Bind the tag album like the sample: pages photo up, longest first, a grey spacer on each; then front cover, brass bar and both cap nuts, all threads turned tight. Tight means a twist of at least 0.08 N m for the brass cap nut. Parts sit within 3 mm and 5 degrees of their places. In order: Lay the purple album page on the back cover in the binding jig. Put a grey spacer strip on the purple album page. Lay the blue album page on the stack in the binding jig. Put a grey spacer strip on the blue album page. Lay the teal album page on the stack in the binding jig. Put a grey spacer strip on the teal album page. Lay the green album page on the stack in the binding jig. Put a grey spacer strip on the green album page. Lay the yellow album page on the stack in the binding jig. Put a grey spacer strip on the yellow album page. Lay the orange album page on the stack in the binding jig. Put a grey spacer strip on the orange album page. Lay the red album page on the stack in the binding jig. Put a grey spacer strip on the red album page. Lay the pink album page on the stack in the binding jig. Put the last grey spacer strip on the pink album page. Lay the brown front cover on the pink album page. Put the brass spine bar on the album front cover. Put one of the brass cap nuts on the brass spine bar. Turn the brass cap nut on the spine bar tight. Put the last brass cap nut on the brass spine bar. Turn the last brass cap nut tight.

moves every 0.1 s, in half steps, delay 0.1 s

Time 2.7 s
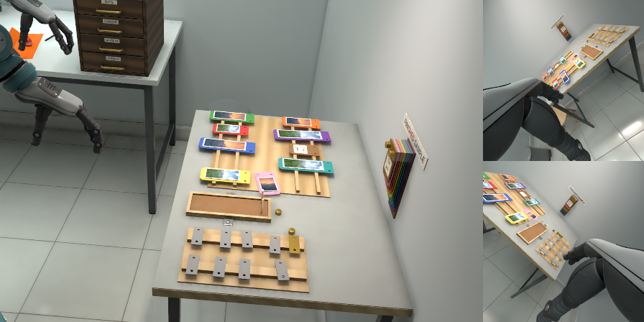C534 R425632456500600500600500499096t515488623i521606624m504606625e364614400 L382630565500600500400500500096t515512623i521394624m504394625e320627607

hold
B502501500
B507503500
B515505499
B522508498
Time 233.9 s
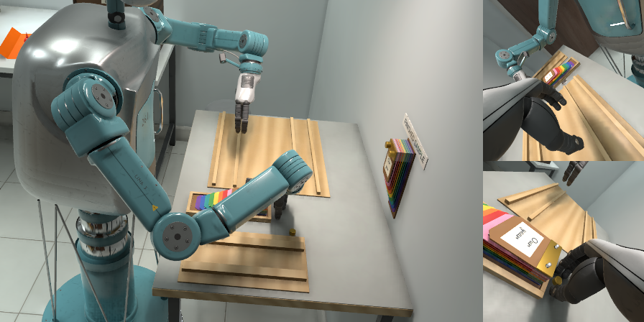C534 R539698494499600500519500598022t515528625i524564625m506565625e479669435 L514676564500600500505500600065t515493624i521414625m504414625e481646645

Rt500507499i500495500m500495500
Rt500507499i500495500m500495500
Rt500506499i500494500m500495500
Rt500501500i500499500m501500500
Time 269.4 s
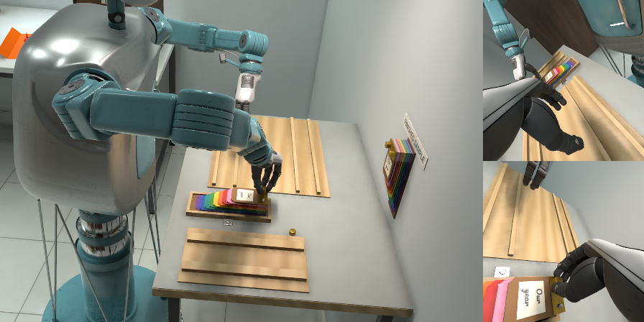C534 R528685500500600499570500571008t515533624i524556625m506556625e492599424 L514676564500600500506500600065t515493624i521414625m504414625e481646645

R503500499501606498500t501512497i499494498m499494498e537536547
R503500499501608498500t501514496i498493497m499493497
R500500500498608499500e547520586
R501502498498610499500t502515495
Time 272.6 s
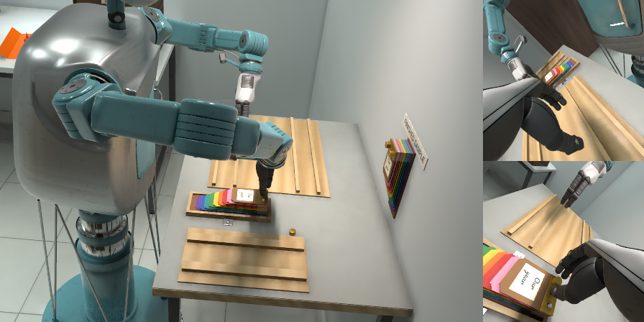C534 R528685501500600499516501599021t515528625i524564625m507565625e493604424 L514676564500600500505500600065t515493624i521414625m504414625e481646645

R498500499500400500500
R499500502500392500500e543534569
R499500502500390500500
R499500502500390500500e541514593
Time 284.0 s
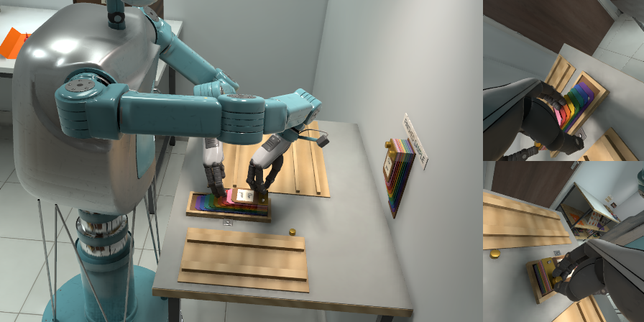C534 R528686500501600500410500456004t510537623i526554624m509557625e508618462 L501689506531595497505501600065t515493624i521414625m504413625e497667598

R499508502501614498500t517533483i494487494e489508424
R501508503501614498500e480504412
R503506502503614499500t514532484i495485493m496482491e472502405
R507506495501614498500t514526487i497483493m496485493 Lm500498500
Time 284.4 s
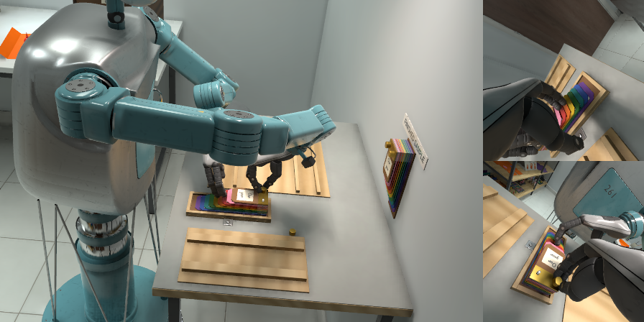C534 R527686501500600499407501536000t505545619i522553624m509553623e505619447 L501689506531595497505501600065t515493624i521414625m504413626e497667599

R510506492501614498500t511520489m496481491e459486407
R511506493501612498500m497479489e454472415
R510506492501610498500t509517490i494490495m496477488e458460434 Lm501499500
R510504492503592499500e466456455
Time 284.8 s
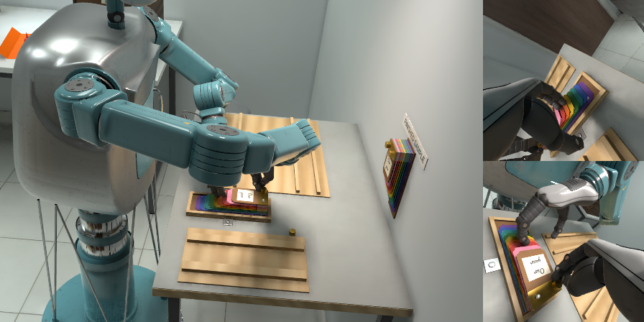C534 R527686502500600499463501593000t510555617i525545622m508559627e497616428 L501689507531595497505501600066t515493624i521414625m504412625e497667599

R508504491503552499500t508516491i495492496 Lm501500500
Rm498475486
R507502495t507514492
Ri495492496 Lm501500501
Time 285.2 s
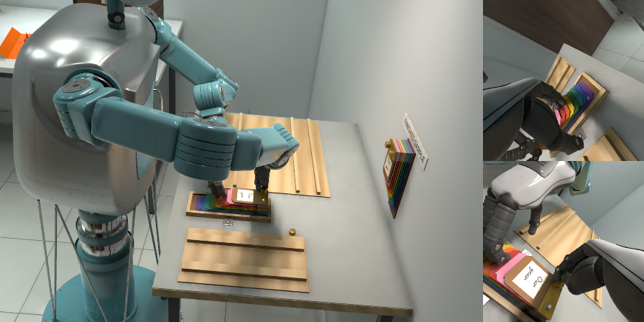C534 R527686501500600500505500600000t512558615i524544622m506559628e493609423 L501689506531595497505501600066t515493624i521414625m504412625e497668598

Lm501501501
hold
R509500496t506511494i496494497m498477487
R509492496t505498501i499502500m499485492
R508488498t503480507i501514503m500499496
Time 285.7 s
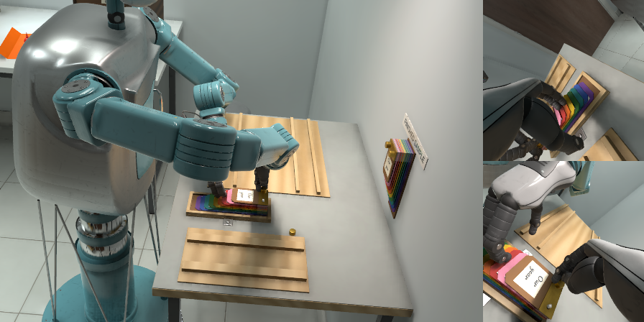C534 R527686501500600500505500600000t512559615i523543622m507560628e493609422 L501689506531595497505501600065t515493624i521414625m504413625e497668598

Rt502471509i502521504m499506498
R510498499500484500500t502473508i501519502m499505497
R505506496497442501500t501474507i500512501
R499510495499404502500t500476505i499503500e536550546 Lm500501500
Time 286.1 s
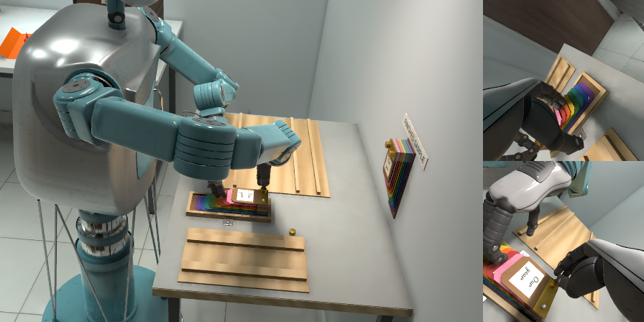C534 R528684501500600500501500600003t515545620i524562626m506563626e493609422 L501689506531595497505501600065t515493624i521414625m504413626e497667598

R498512496500390500500t500477504e542540566
R499512497500388500500t500478504i500499500e546530585
R500502500500388500500t500498501e542518594
R499498502499404502500t500507500
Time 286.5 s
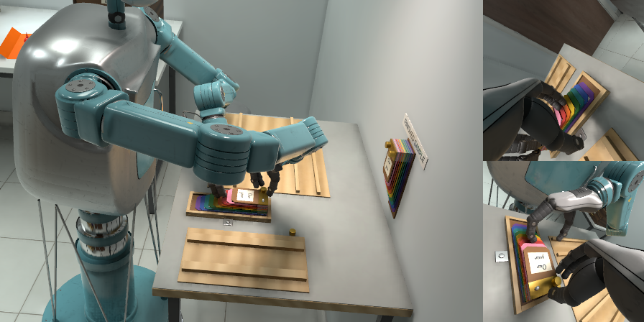C534 R528685500501600500432501574029t516520625i524565625m506565625e501618435 L501689506531595497505501600065t515493624i521414625m504413625e497667598

R499500502499446502500t499510499
hold
L499504502503500499500
R502500501500500500500t500505500i500496500m500497501 L501504503
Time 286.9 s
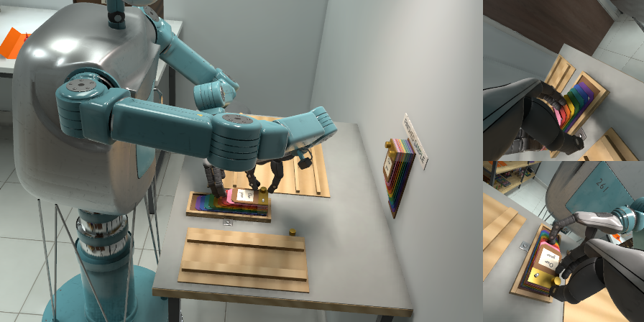C534 R528685500500600500407500537022t515528625i524565625m506565625e505620446 L501689506531595497505501600065t515493624i521414625m504413625e497667598

R502500501t500505500i500495500m500496501
Rt500505500i500495500m500495500
Rt500501500i500495500m500494500
Ri500495500m500494500
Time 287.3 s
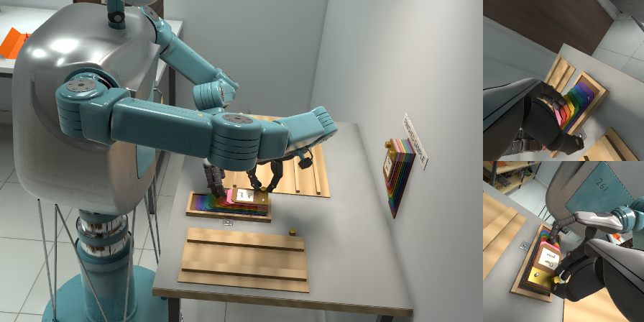C534 R528685500500600500407500537014t515532625i524560625m506561626e505620446 L501689506532595498505501600065t515493624i521414625m504413625e497667598

Ri500495500m500495500 L501504503502500501500
Ri500499500m500494500
Rt501506499i499497499m500498499
Rt502521493i498490496m499492495
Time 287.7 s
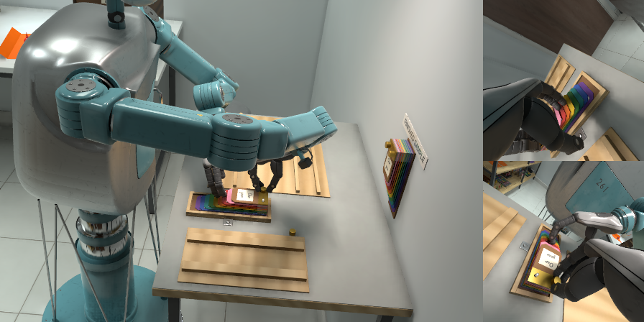C534 R528685500500600500407500537010t515531625i524557626m506554626e505620446 L501689506531595497506501600065t515493624i521414625m504413625e497667599

Rt503530488i497485494m499488493
Rm499489494
Rt504530487i495483493m499489494
Rt505533485i494482492m499487493
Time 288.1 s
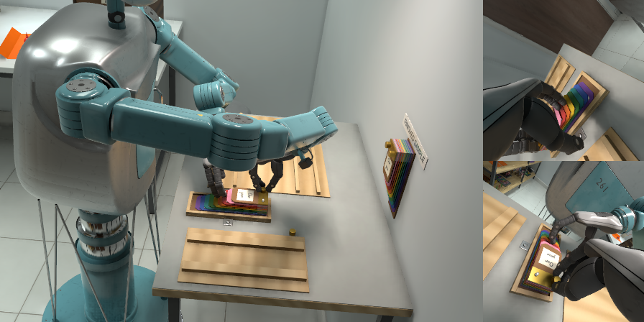C534 R528685500500600500407500538005t515535624i525556626m506553624e505620446 L501689506531595497506501600065t515493624i521414625m504413625e497667599

Rt506535482i495480490m499486491
Rt506535482
R498506499i501477489m499487492
R500520493i502485493m498490495
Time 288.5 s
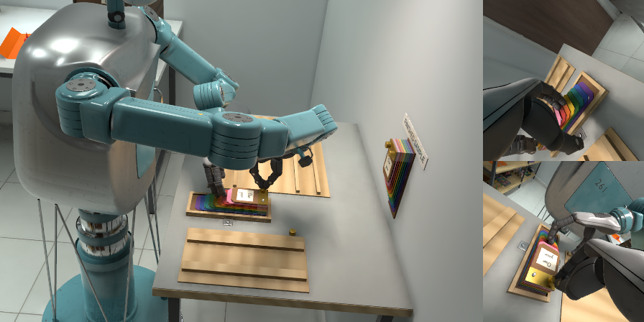C534 R528684501500600500407500537000t514541622i518551624m507548621e505619447 L501689507531595497506501600065t515493624i521414625m504413625e497667599

R501526491498516499500
R501526491497558501500e484502449
R501526494497596501500e470496420
R502526492499612502500e460494410 L503504499
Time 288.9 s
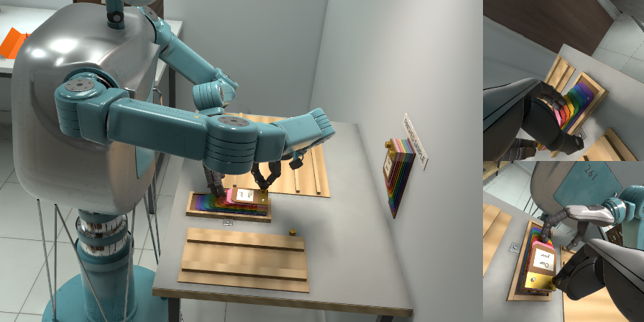C534 R528684501501600500421500561000t512542622i518550623m505547622e504619442 L501689507532595497505501600065t515493624i521414625m504413625e497667599

R502526492499612502500t507529485m499490494e454486415
R501526491499610502500e457472431
R497526489499596502500m499489493e468462456
R494526490501556503500
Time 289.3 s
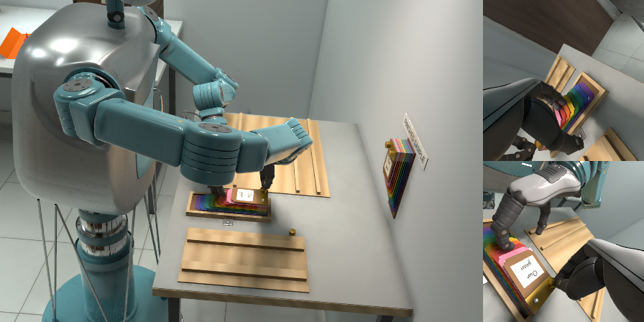C534 R529684502502600500490500599000t512542621i518549622m506549623e495613425 L501689507531595497506501600065t515493624i521414625m504414625e497667599

Rt508529485i501487495m498488493
hold
Ri500486494m499487493
R484526491t505527486i495489494m498488493 Lm501499501
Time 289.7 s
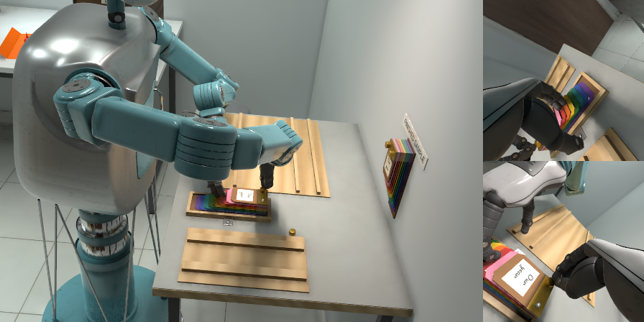C534 R530684502502600501506498600000t515544622i524546623m507548622e493609422 L501689507531595497506501600065t515493624i521414625m504414625e497667598

R485516489t503515494i498496498m499496497
R488508488t503495501i501510501m501508500
Rt501482504i499514503m501514502
R491512492498486503500t501479504i500514502 Lm500499500
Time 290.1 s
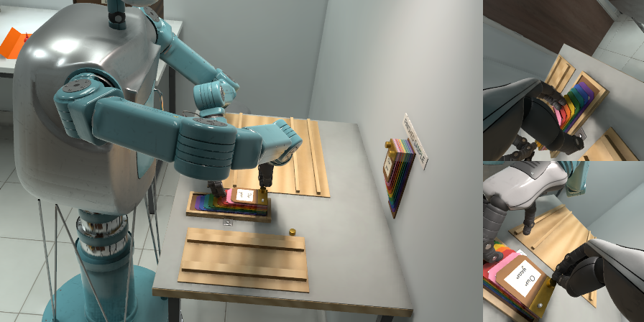C534 R529684501501600500505500600000t514547620i524551623m506555623e493609422 L501689506531595497506501600065t515493624i521414625m505413625e497667598

R498512496497446501500t501478505i501511502m500508502 Lm499499500
R498514496497408501500t501479504i500507500e533546543
R499514495499390502500t500479504i499504500e544540567
R500514496499386502500t499478504i499501500e546534585
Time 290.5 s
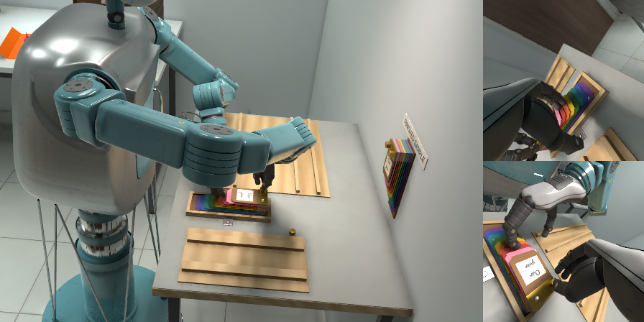C534 R528684500501600499460501592018t516531623i525564625m506564626e496614426 L501689506531595497506501600065t515493624i521414625m504413625e497667598

R500502500502386501500t499498501e544520595 Lm500499501
R499498502500400500500t500507500
R499500502499442502500t500510499 Lm500499501
hold
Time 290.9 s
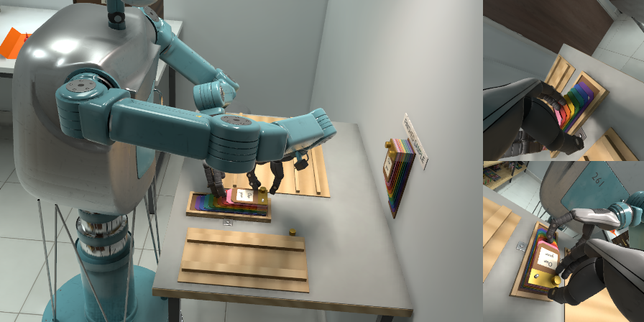C534 R528685501500600500408500540025t515524625i524565625m506565626e505619444 L501689506531595497506501600065t515493624i521414625m504413625e497667598

hold
Rt500504500i500497500m500495500
Rt500505500i500496500m500494500
Ri500495500m500494500 Lm501499500
